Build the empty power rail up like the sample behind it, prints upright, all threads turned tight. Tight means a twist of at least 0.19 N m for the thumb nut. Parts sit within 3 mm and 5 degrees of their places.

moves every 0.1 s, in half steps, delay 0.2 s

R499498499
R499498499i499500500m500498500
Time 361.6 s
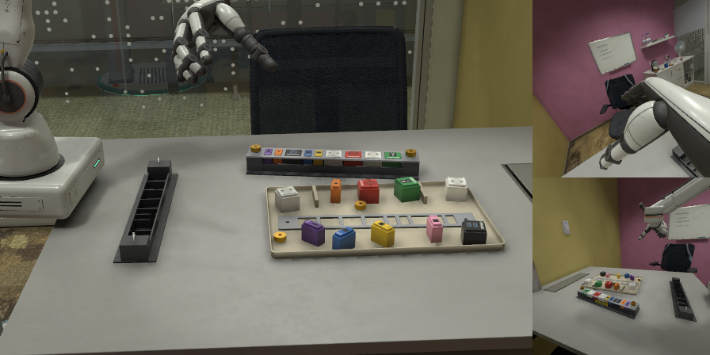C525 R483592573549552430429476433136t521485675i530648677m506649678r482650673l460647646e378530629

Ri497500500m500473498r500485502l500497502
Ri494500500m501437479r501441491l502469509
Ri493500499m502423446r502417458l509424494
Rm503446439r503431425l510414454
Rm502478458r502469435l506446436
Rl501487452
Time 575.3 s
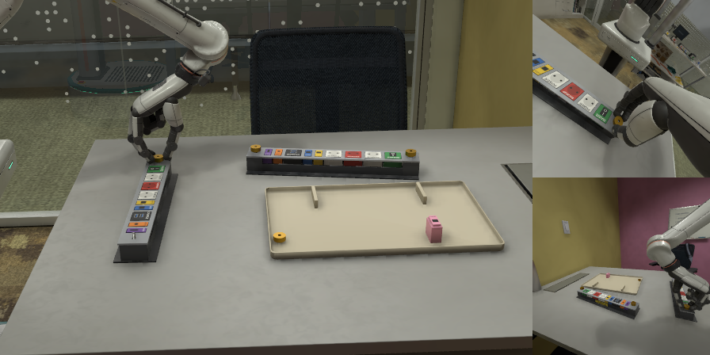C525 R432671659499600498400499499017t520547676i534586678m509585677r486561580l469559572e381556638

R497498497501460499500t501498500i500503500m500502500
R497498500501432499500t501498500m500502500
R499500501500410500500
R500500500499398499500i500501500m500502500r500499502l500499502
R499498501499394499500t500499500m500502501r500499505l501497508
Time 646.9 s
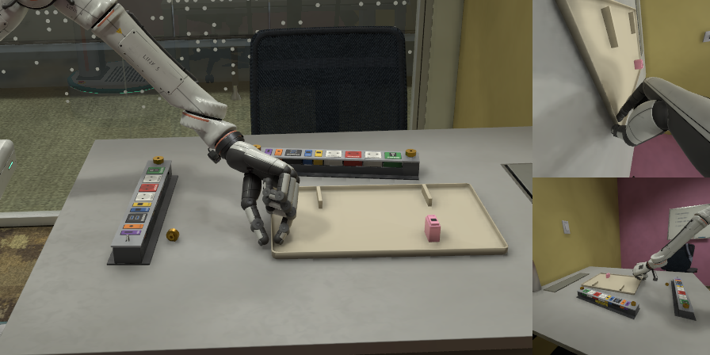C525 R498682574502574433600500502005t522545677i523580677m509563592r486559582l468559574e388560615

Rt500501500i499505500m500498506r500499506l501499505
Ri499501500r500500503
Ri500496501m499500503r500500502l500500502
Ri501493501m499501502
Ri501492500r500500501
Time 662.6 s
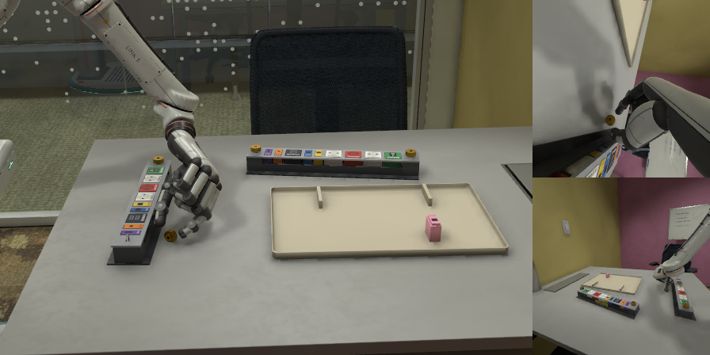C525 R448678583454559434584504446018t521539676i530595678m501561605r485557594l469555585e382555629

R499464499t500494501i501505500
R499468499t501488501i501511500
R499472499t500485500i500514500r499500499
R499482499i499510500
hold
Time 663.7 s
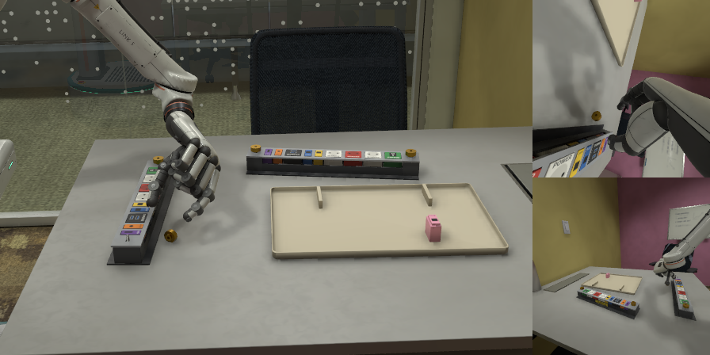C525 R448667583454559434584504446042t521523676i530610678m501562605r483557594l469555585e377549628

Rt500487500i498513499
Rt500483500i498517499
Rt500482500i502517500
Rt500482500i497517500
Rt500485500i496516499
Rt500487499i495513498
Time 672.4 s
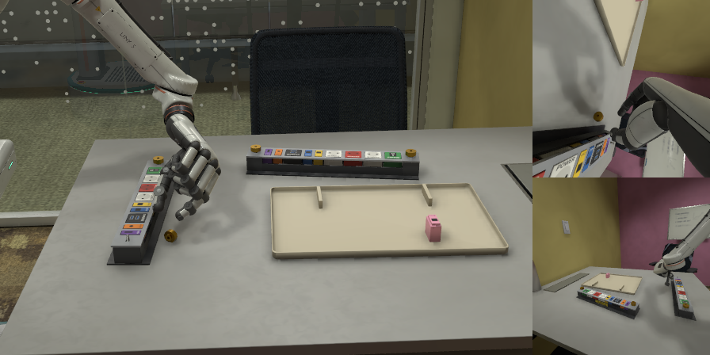C525 R447669583454559434584504446018t522539676i522594678m508562606r486557594l470555585e377550628

R499502499
hold
R497502500
hold
R499502499
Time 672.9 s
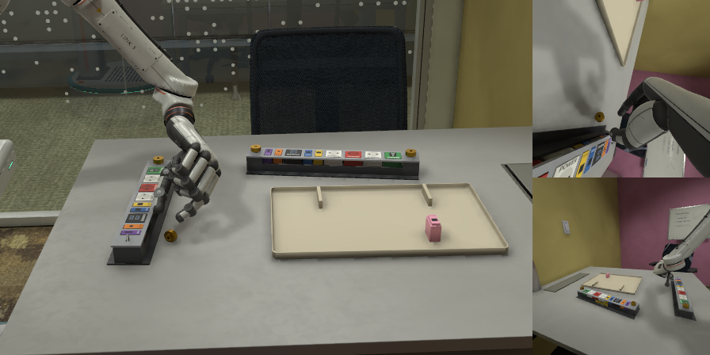C525 R448670583454559434584504446018t522539676i522594678m508562606r486557594l470555585e378550628

hold
R499502499
hold
R497502500
Rm499500500
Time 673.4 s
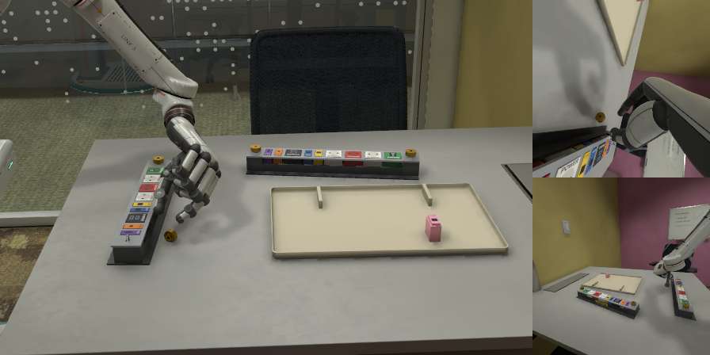C525 R448671582454559434584504446018t522539676i522594678m508562606r486557594l470555585e378551628

R500500500
R500500500
R499500499i501500500
Rm499500500
hold
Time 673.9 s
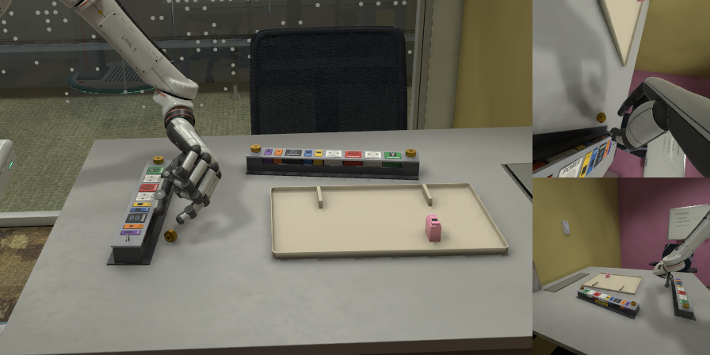C525 R448671583454559434584504446018t522539676i523594678m508562606r486557594l470555585e379551628

Ri501500500
Rm499500499
Ri501500500
hold
Rm499500500
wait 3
Ri501500500m499500500
hold
R497508500500500497500
R497518500499500496500
R496526498497500494500m499500500
R499528499497500494500
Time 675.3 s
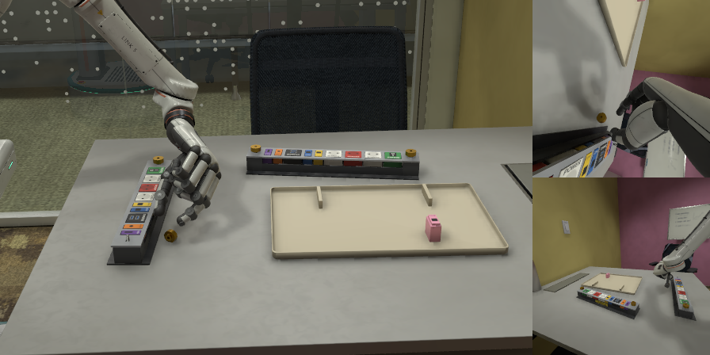C525 R448672583455560434584503446018t522539676i527594678m505562605r486557594l470555585e379551628

R497526500497500494500
R497524500i500501500
R496518498499500496500m499500500
R499514499i501501500
Rm499500500
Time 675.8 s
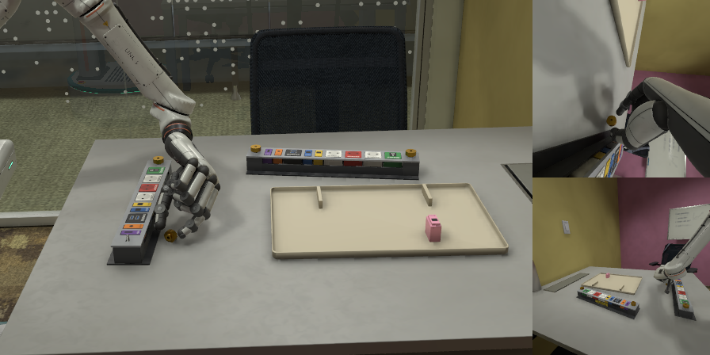C525 R447679583457560433584498445018t522539676i527594678m504562605r486557594l470555585e383555630

Rm499500500
Ri499503500
Rt500505500i499499500
Ri499499500
R499500499
Rt500504500i500498499m499500500
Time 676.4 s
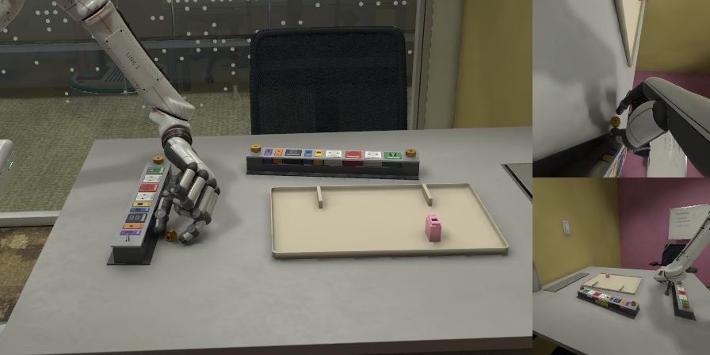C525 R447681582458560432584497445018t522540676i528595678m503562605r486557594l470555585e384556630

hold
Rt500504500i500499500
R497498500t500504500i500501500m499500500
Rm498500500
Rt499504500
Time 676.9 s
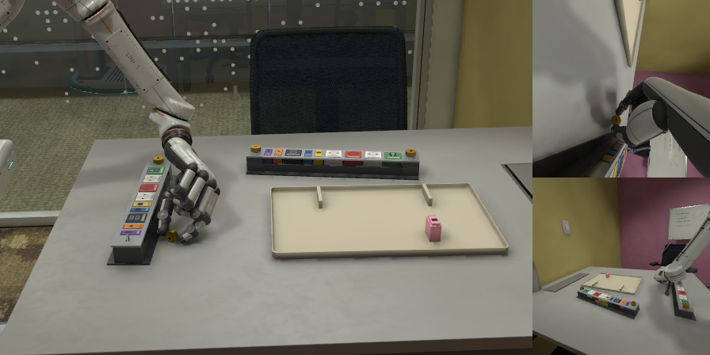C525 R447682582458560432584497445010t522546677i529593678m503562605r486557594l470555585e384557630

Rt500504500i500501500
Rt500504500i498502500m501500501
Rt500501500i496502500m502500501
Rt500498500m503500500
Ri496500500
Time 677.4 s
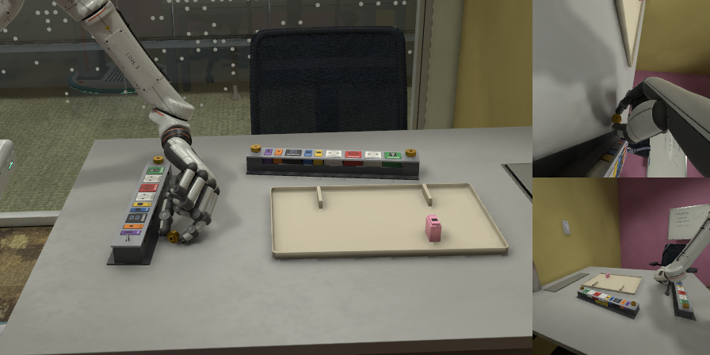C525 R447682582458560432584497445006t522551677i530595678m502562605r486557594l470555585e384556630

Rt500505499m502500500l501500499
Rt500500499i497503500m502501501l501500500
Rt500504500i498498500
Ri498497500m501501501
Rt500502501m501500500
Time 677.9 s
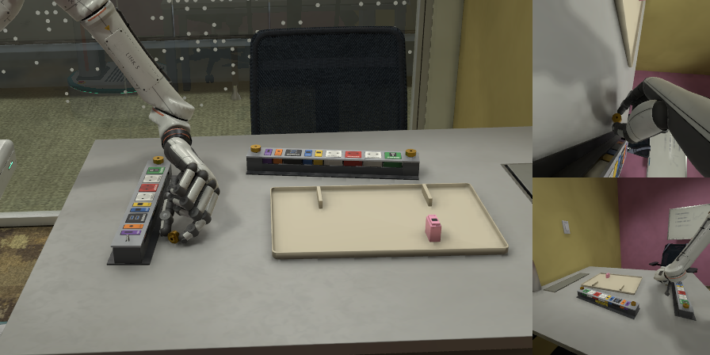C525 R447682582458560432584497445005t522553676i525598678m506561605r486557594l470555584e384556630

Rt500503500i499496500
Rt500504498i499495499m501500499l500500499
Rt501510496i500490497m501500496r500500496l500500497
Rt502515494i501485495m501500495l501500496
Rt501514495i501486496m501500495r500500496l501501496
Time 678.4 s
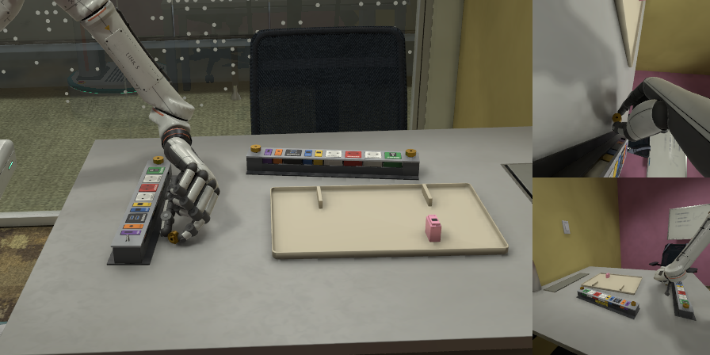C525 R447682582458560432584497445003t521554677i523597679m508561605r486557594l470555584e384556630

Rm500500495r500500496l501501496
Rm500500496r500500496l501501496
Rm500500496r500501496
Rm500500496r500501496l500501497
Rm500500496r500501496l500501497
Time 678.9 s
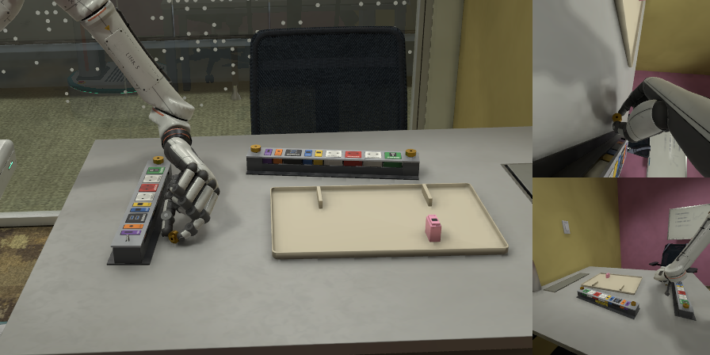C525 R447682582458560432584497445001t522556676i522595677m509562597r486557587l470556578e384556630

R499494499t500513495m500500496r499501496l500501497
R499488499
R499482499499500499500m500502498r499502498l500501498
R499482499
R500486500
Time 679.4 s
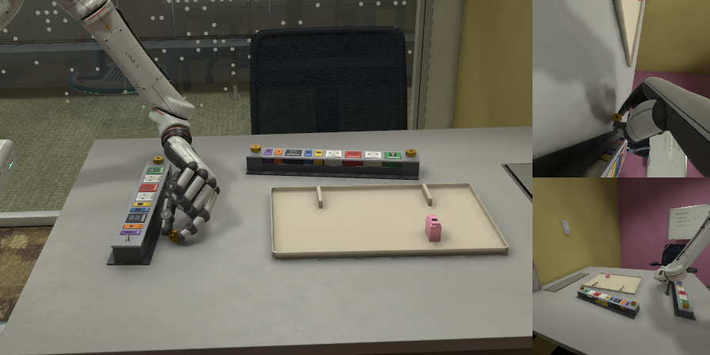C525 R447681582458560432584497446001t522556676i521595677m509562591r486558581l470558574e383556630

Rm500501499r500502499l500501500
hold
hold
R497480500
R496460498501500501500t499513496
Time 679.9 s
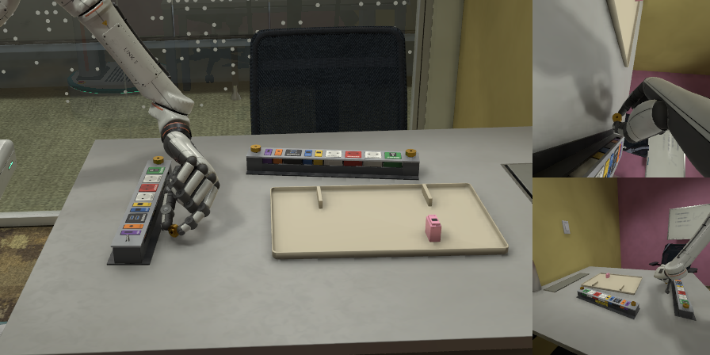C525 R447678582458560432584496446003t522556675i521595677m509564589r486561580l469560572e382555630

R488448492503502506500
R472450485505508512500
R443462474512514522500
R416478466519520532500
R405488468526522536500
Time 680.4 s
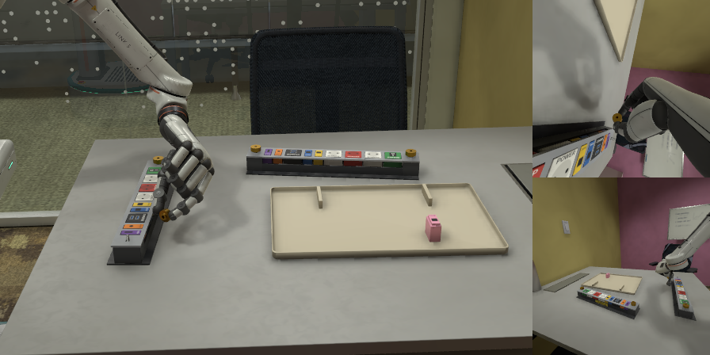C525 R443667581452560436582504443003t520556676i521595677m509564589r486561580l469560572e376549627

R400492475533524538500
R400494486537522537500
R405496498541522533500
R412498508546520529500
R422498515549520523500
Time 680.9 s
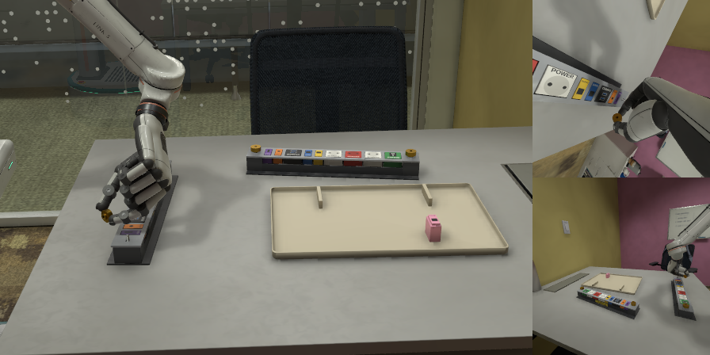C525 R415665576423553464561546436003t520556676i521595677m509564589r486561580l469560572e368542618

R431498523550518519500
R439498529553518513500
R454498532555516506500
R466498534555516498500
R480498535554516491500
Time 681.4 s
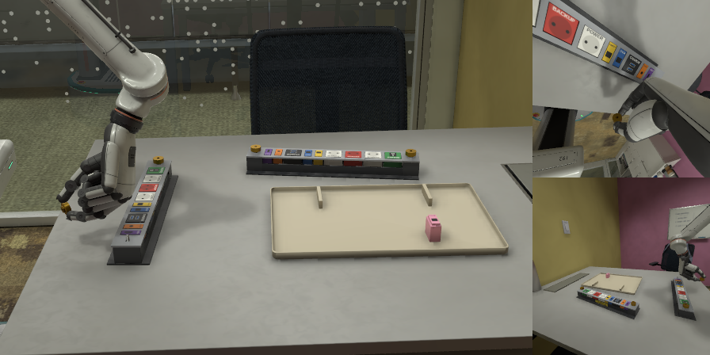C525 R395664584411546501541581459003t520556676i521595677m509564589r486561580l469560572e361538609

R492498532553518484500
R506498527550518475500
R516498520546518471500
R528496510541518465500
R535496500537520458500
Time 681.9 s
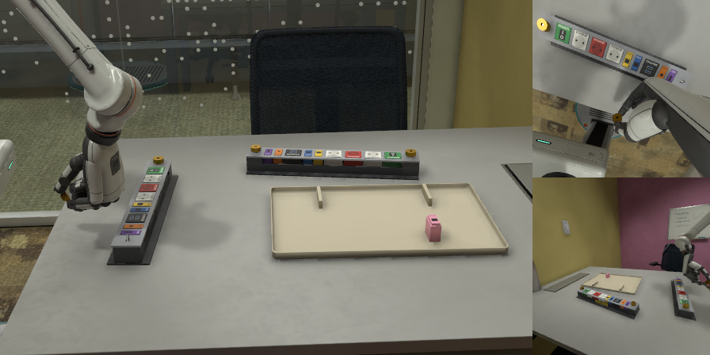C525 R393664595420549535551586495003t520556676i521595677m509564589r486561580l469560572e356536601

R543496487529520454500
R548498475523522451500
R551498461516524450500
R550498448508526449500t500513495i503486497
R551496431501528448500
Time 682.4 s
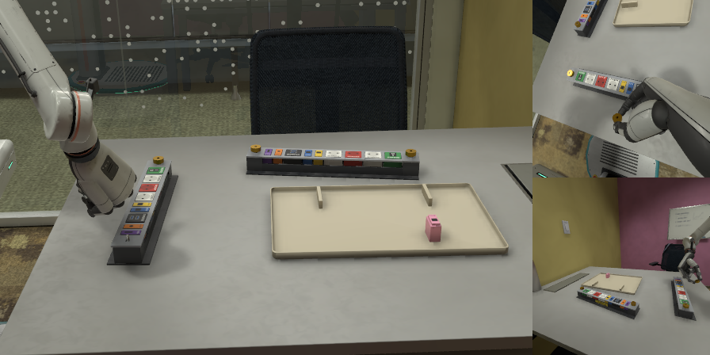C525 R407664593451562562581558506003t520556676i521595677m509564589r486561580l469560572e351536593

R545498420493528449500
R537500411489528453500
R527502412486528461500
R517506421486524470500
R509510437487520477500
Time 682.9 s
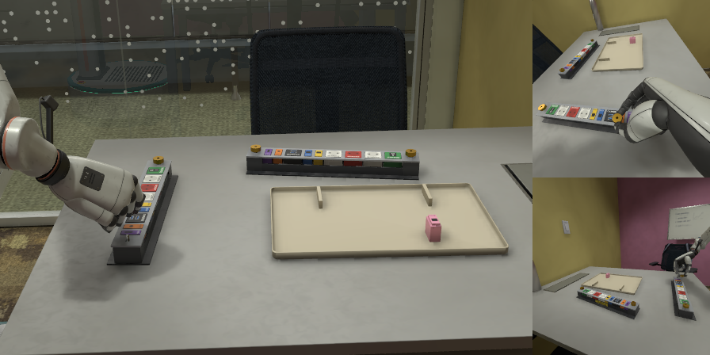C525 R422664573498576565598516484003t518556675i523595678m509564589r486561580l469560572e345537586

R506518462491512487500
R501522486496506496500
R499518499
R499506501t504513496
hold
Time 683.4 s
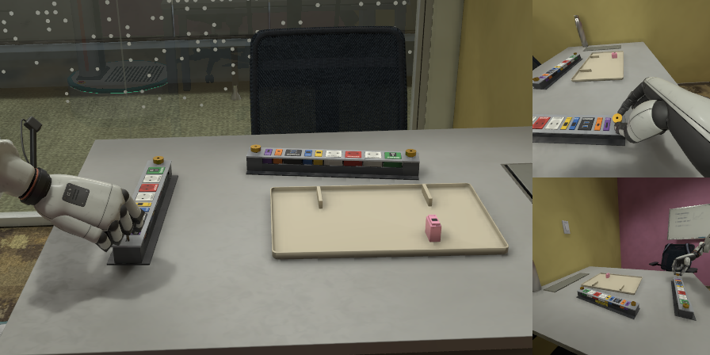C525 R425669561517579558596500472003t518556675i523595678m509564589r486561580l469560572e345539581

hold
hold
hold
R500500503
hold
hold
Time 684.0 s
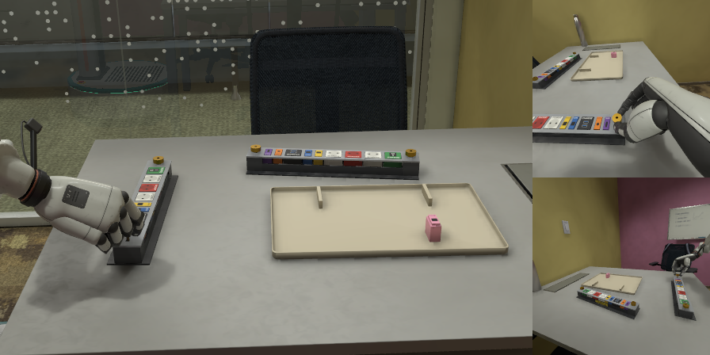C525 R425669561517580558596500472003t519555675i523595678m509564589r486561580l469560572e345539580

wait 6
R500500500503500503500
R500500500504500504500
R501504501
R501506501
R499508501
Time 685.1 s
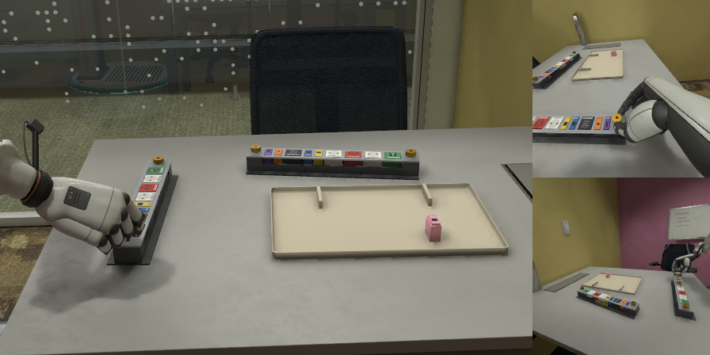C525 R425669561515579560596502472003t519555675i523595678m509564589r486561580l469560572e345539580

R499508501
hold
R500500500t503514496i501487497
hold
hold
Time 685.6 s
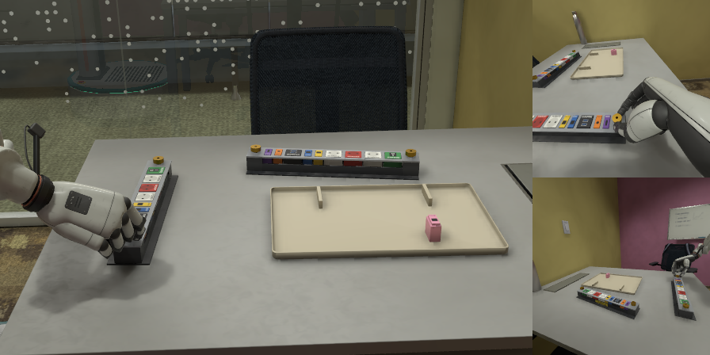C525 R425671561515579560596503472003t520555676i523595678m509564589r486561580l469560572e346540579

hold
hold
hold
hold
hold
Rt502511496i501489497
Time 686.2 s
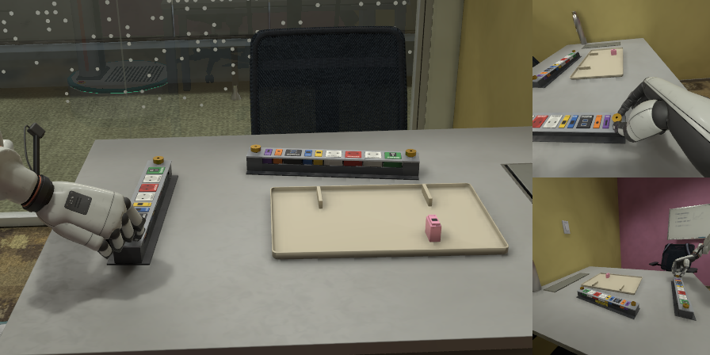C525 R425671561515579560596502472003t521555676i522595678m509564589r486561580l469560572e346540579

Rt500504499i500496499
Rt500499500i500501500
Rt500499500
Rt500499500i500502500
Rt500498500i500502500
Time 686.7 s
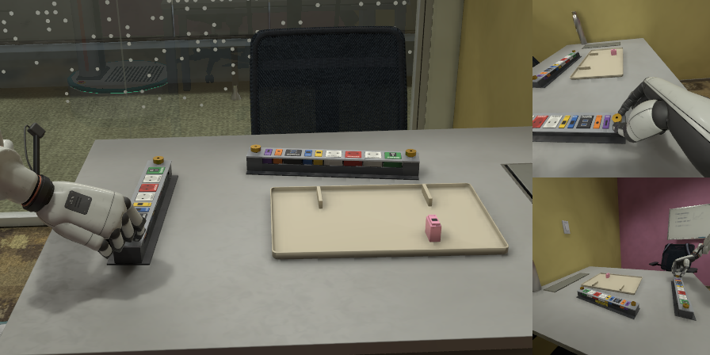C525 R425671561515579560596502472005t521553676i522596678m509564589r486561580l469560572e346540579

Rt500494500i500505500m500499502r500499501l500499501
Rt501480499i500511500m500499507r500499502l501497504
Rt501479500i500512500m500497511r500497509l502496506
Ri500507500m500498511r500498506l501498507
Ri499501500m500500508r500499504
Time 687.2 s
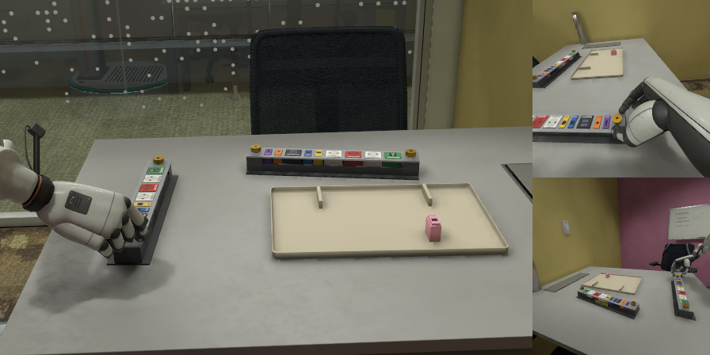C525 R425671561515579560596502472022t521540676i522605678m509563594r486560582l469557575e346540579

Ri499497500m500501505r500500503l500500502
Ri500496500l501500502
Ri500496500r500500503l501500502
Ri500496500r500500503l501500503
Ri500498500m500500501r500500503
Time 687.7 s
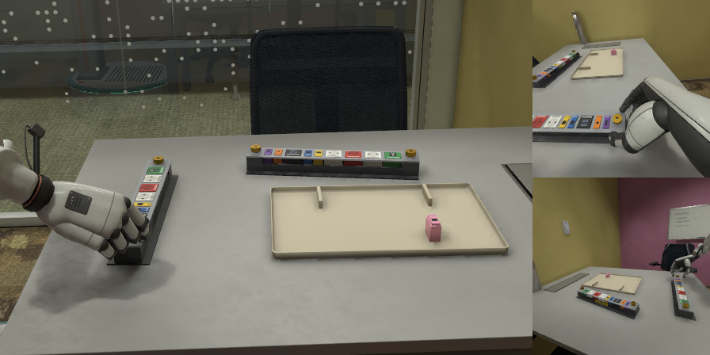C525 R425671561515579560596502472033t522530676i521606678m509562605r486558589l470556582e346540579

Rr500500503l500500502
Rr500499502
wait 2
R499482501
R499462501
R499450501
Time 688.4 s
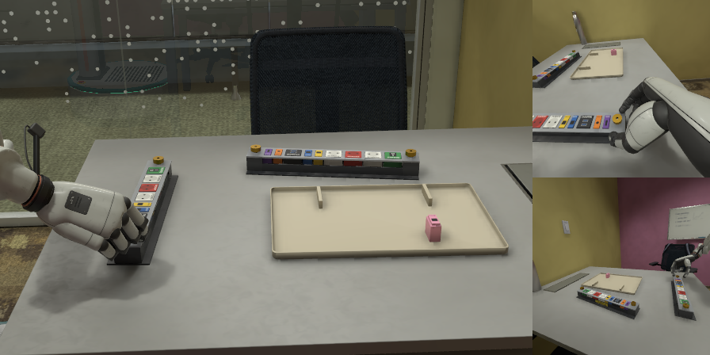C525 R425671561515579560596503472032t521530676i521604678m509562605r486557594l469556585e346540579

R499452501
R500468503
hold
hold
hold
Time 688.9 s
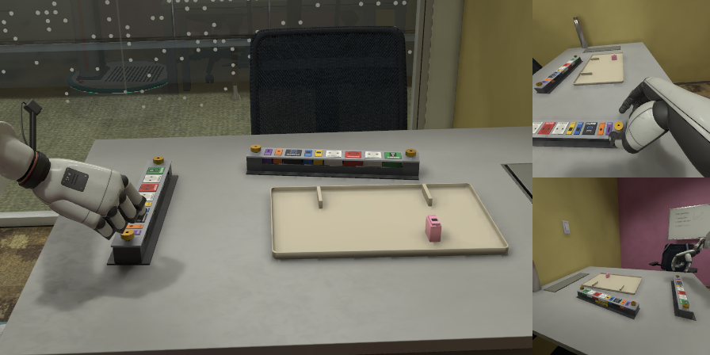C525 R425660561516579559596502472032t521530676i521604678m509562605r486557594l469556585e342536585

hold
Rt500495501i501506502m499500506
Rt500482503i501519503m498507532
Rt500470502i504533501m498538561
Rt500467499i508531499m499571562
Rt500473496i505522497m500570536
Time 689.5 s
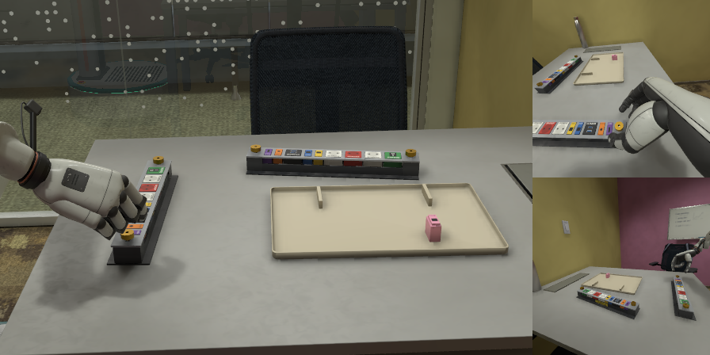C525 R425661561515579560596502472043t521523678i522612680m508562617r486557594l469556585e342536585

Ri508512497m502546510
Rm502523500
Ri504503499
R499498501499500501500t500503501i501500500m501497499
R499488501493506504500t500509501i500495499m500489499
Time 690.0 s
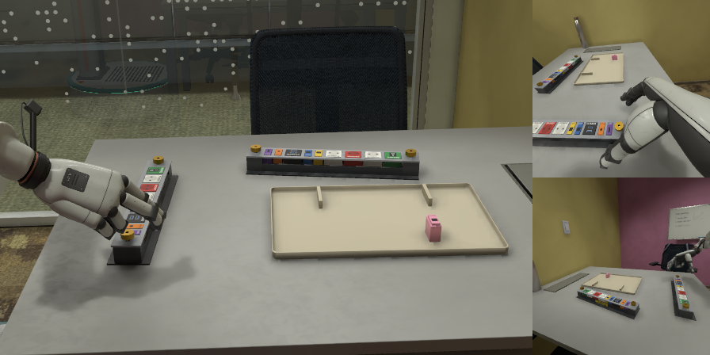C525 R425661561515579560596502472136t521485675i533644678m508644679r486557594l469556585e342536585

R500480503486510505500t500512501i500491499m500488500
R498474507474512508500t500512500i500492499m500488500
R501476510467514511500t500511500i500491500m500487501
R502478511463514516500t500512500i500488500m500488500
R502480511463514516500t500513500i500488500m500488500
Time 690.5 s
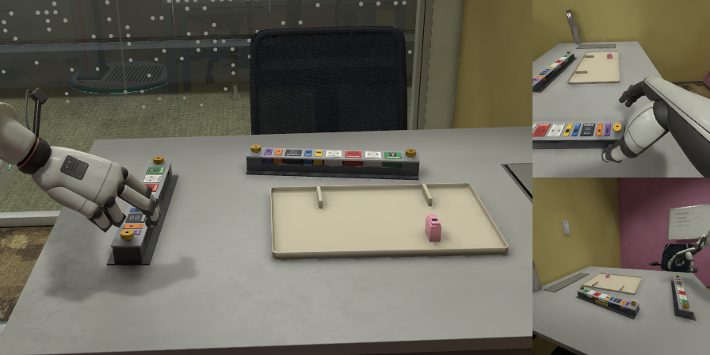C525 R425658561516585550594503466116t521497677i533635678m509634678r486557594l469556585e337532594

R503482509467512514500t500511500i500489500m500488500
R503486509474508513500t500511500i500488500m500488500
R503490506480506511500t500510500i500488500m500488500
R503490503483506508500t500510500i500488500m500488500
R503492503487504507500t500509500i500488500m500488500
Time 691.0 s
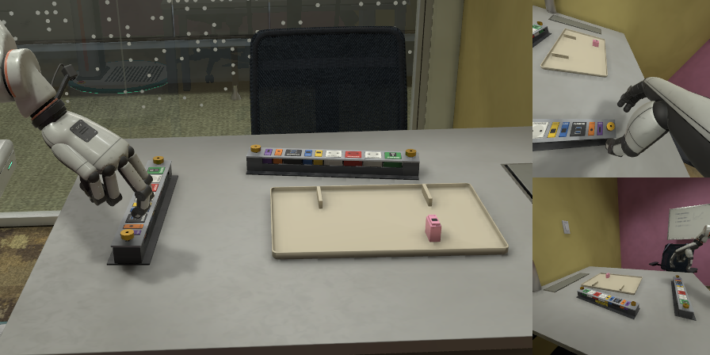C525 R425654562507598521588504453079t521515677i533617678m509614678r486557594l469556585e326527611

R503494506488504505500t500509500i500488500m500488500
R503496506491504505500t500510500i500494500m500494500
R503496506491504505500t500510500i500494500m500496500
R503496503491506505500t500501500i500498500m500498500
R504496504491506505500t500505499i500494499m500495499r500501497l501500498
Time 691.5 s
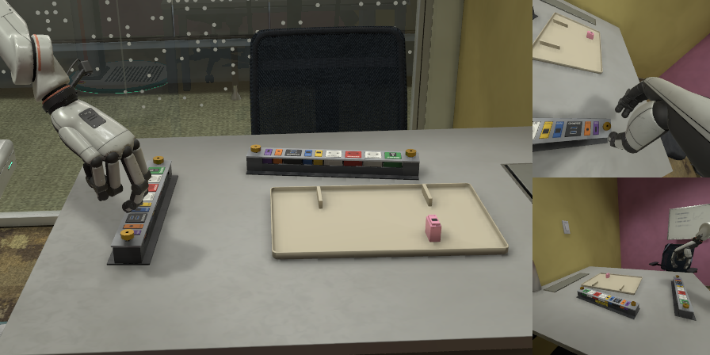C525 R426652562502600508586503449046t521530677i533598678m509596678r486557594l469556585e322527614

R504500504493506504500t500503500i500498500m500500499r500501500l501500500
R503502503493506504500t500506499i500498499m500499499r500500499l501500500
R501506504491508505500t500500501i500501500m500502500r500500501l500500501
R504508504493512504500t500500501m500501501
R504516502499518499500
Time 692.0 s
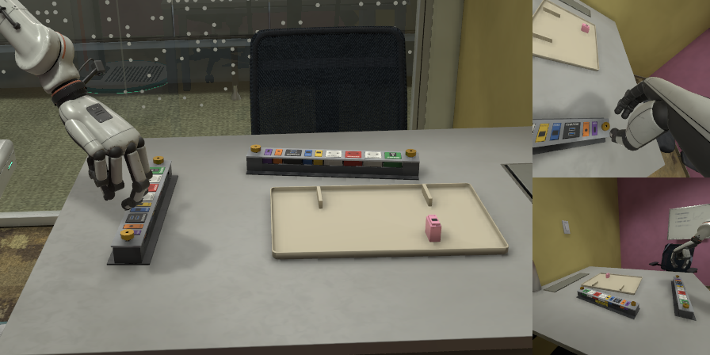C525 R426652563497600500583503444034t521538676i533594678m509593677r486557593l470556584e322527615

R501522499505522493500t500501500
R497526500506524492500
R499526501505522493500
R499528501500518497500
R501526501496514501500
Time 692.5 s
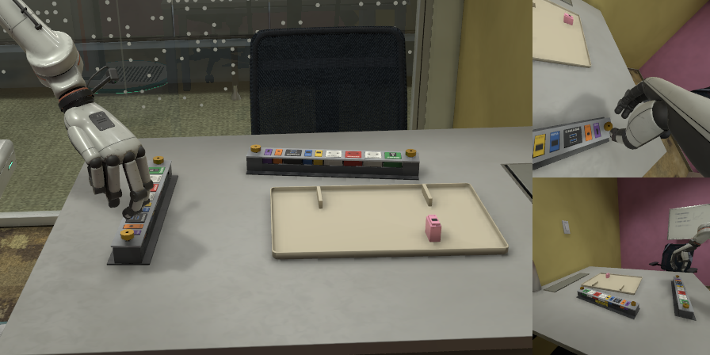C525 R427657563499600501572501431035t521538677i533594678m509595678r486557593l470556584e326527613

R500524500496510501500
R500522500
R500514500500500500500
hold
hold
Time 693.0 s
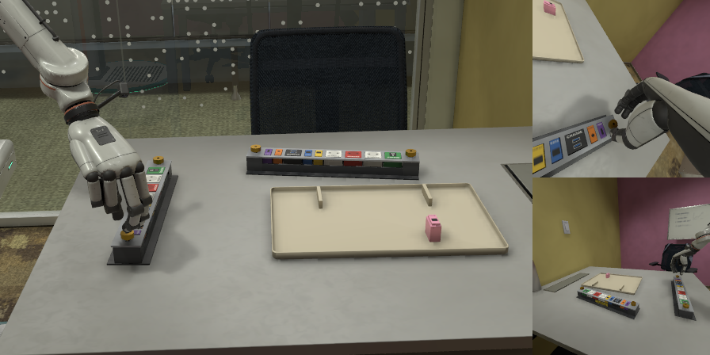C525 R427664563500600499564500423035t521539677i533594678m509595678r486557593l470556584e332528612

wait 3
R499498499
hold
hold
R497500500
hold
hold
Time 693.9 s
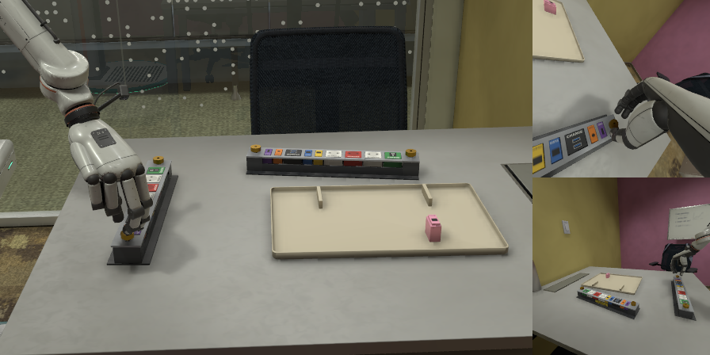C525 R428665563500600500564500423035t521539677i533594678m509595678r486557593l470556584e333528611

hold
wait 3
R500506500
R501516501
R500520503
R499518501t500503500i500499501m500497500
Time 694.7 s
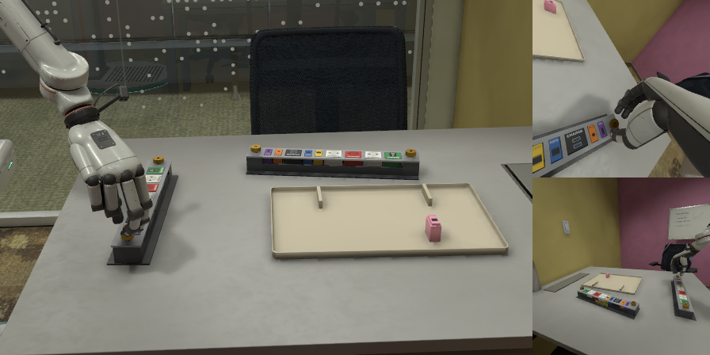C525 R427666563500600500564500423035t521539677i533594678m509595678r486557593l470556584e333528611

R499516501t500503499i500501500m500499499
R500514500t500508498i500498499m500497499r500500499l500500498
Rt500501500i500499500m500499500r500500501l500499500
Rt500504499i500496500m500497500r500500499l500500499
Rt501508498i500495499m500496499r500500496l501501497
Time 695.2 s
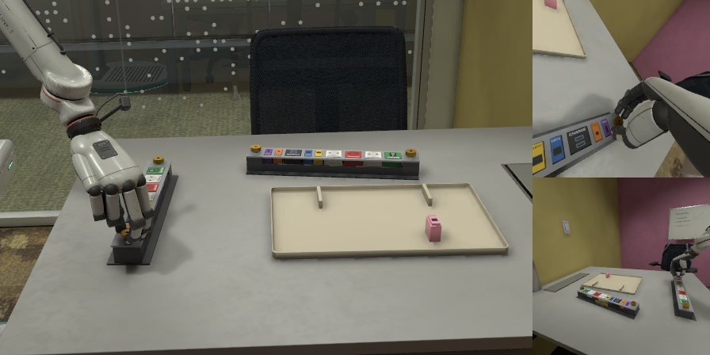C525 R428671564500600500564500423027t522544676i533593677m509592677r486557593l470556584e338529610

Rt500498500i500499500m500500501r499500500l501500501
R499500501500502500500i500499500m500499500
R499500499500512500500i500498501m500496501r500500503
R497500500500524500500m500495500l500500501
R499500501499528501500i500496500
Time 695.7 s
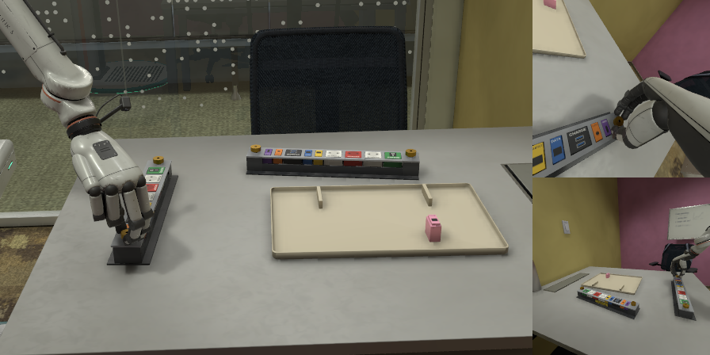C525 R428671564500600500563500422026t521543676i533590678m509590678r486557593l470555584e338529610

R501500501499526501500t500501500i500500499m500499499
R501500501500516500500t500506499i500499499m500498498r500500498l500501498
R499500501500508500500t501511498i500497499m500495498r500500496l501500496
R499498501500520500500t501512497i499495499m500494498r500500496l501501496
R500498500500540500500t501506498i499497499m500496498r500500496l501501496
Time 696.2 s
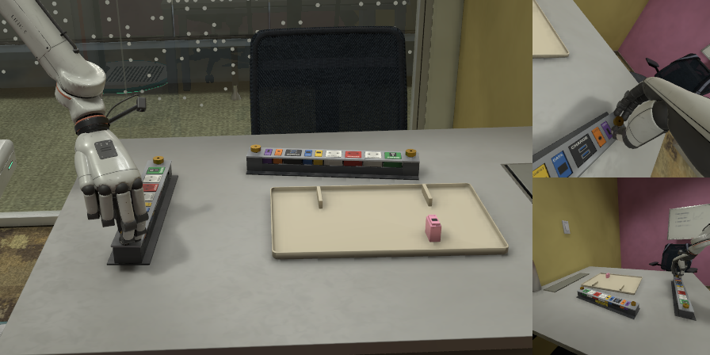C525 R428671564500600499545499411020t521545676i533587677m509586677r486557593l470556584e341530610

R501498499500560500500t500505499i499497499m500495498r500500496l501501496
R501498499501576501500t501506498i500496499r500500496
R501498499501586501500t501509498r500501496l500501497
R500498500500594503500m499495498r499501496l500501497
R501498501500596503500t501510497i499496499m499494498r499501496l500501497
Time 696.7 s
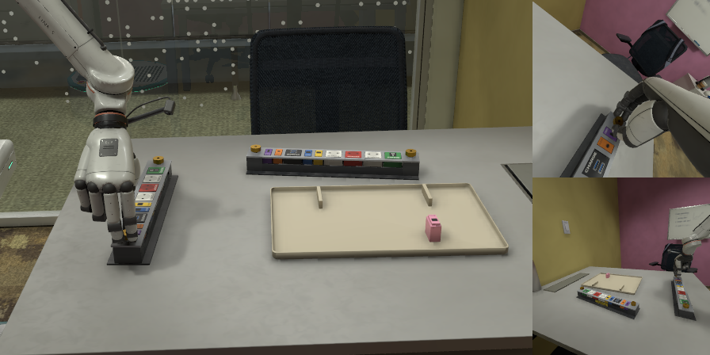C525 R428671564500600500495500400017t521547675i533585677m509585677r486557586l470557578e350533611

R501500499501598501500r499501496l500501497
R500500497500600500500i499495499
R500498497501598501500r500502498l500501498
R500500497503598500500t501510498
R499500499503600500500
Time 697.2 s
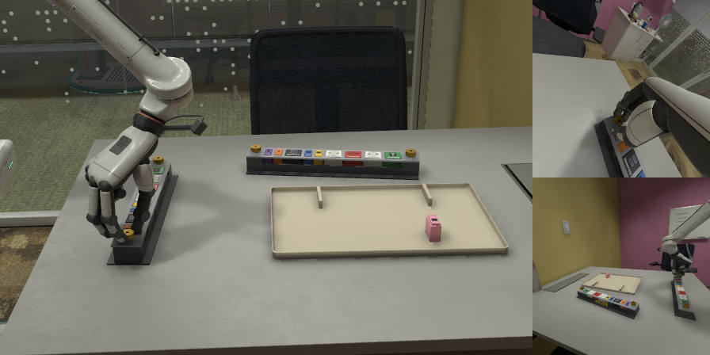C525 R428671564500600499417499444015t521548675i534585677m508584677r486558581l469559573e370544606

R499498499501598499500i499495498r499502499
R497500497501598499500
R497500497501598499500
R497500497501592499500t501507498i499496499m500496499
R496500498501576499500t500503500i500499500m500499500
